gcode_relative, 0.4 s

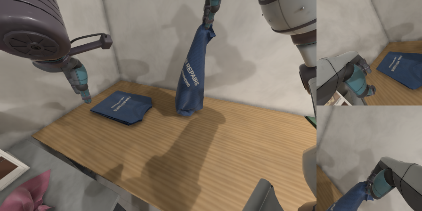R 587 -534 481, 29 -23 -93, 74 -56 37, 0, tips 21 41 153, 28 61 154, 4 60 154. L 655 -19 284, 17 1 -99, -98 -8 -17, 45, tips 21 -25 153, 30 -91 155, 6 -91 155. Base. Head -35 38. Camera 245 -50 476, 65 -45 -61, -57 -82 0

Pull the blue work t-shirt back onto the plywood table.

T1 G91 G1 X0.4 Y2.0 Z23.7 A-1.0 B-1.5 C-0.7 S0.0
T2 G91 G1 X0.0 Y0.0 Z0.0 A0.0 B0.0 C0.0 S45.8
